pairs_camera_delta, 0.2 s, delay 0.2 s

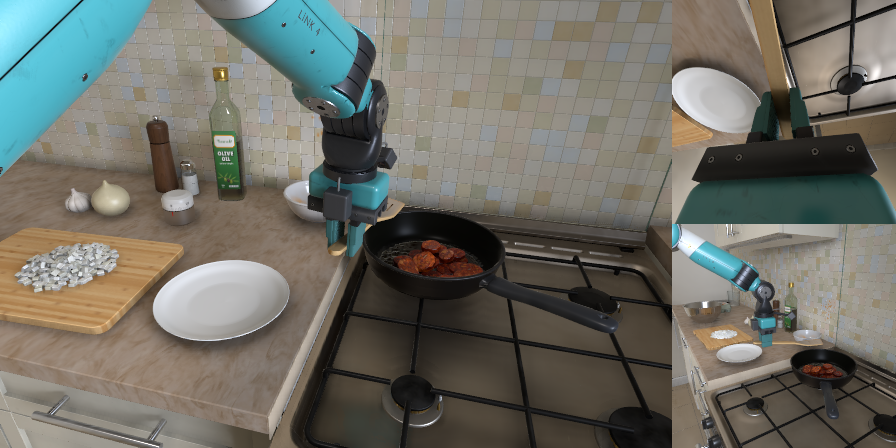R 13 23 617, -4 86 50, 92 23 -32, 17. Camera 417, 1 -89 -45

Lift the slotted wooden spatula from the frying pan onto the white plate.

position x=-8 y=-13 z=-12 rotation rx=+2.5 ry=-0.6 rz=-4.8 grip=-16
